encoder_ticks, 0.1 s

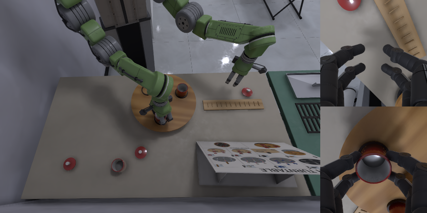R joints -27 2 40 65 128 136 -36, 482 2 99, 0 -1 -100, -98 -19 0, 38, tips 19 -27 146, 18 28 146, -18 26 146, -18 -27 146. L joints 30 -16 65 57 130 135 -135, 435 406 120, 0 0 -100, 59 -81 0, 28, tips 19 22 147, 18 -22 147, -18 -22 147, -18 22 147. Torso joints 779. Base. Camera 748 -76 774, -41 12 -90, 34 94 -3
1745,2070,2501,2792,3504,3600,1639,38,19,-27,146,18,28,146,-18,26,146,-18,-27,146,2394,1870,2790,2693,3523,3583,518,28,19,22,147,18,-22,147,-18,-22,147,-18,22,147,779,0,0,2048

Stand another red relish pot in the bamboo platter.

1744,2070,2499,2793,3506,3597,1642,24,18,-10,140,19,4,138,-17,3,138,-17,-3,138,2394,1870,2789,2693,3523,3583,518,28,19,22,147,18,-22,147,-18,-22,147,-18,22,147,779,0,0,2048
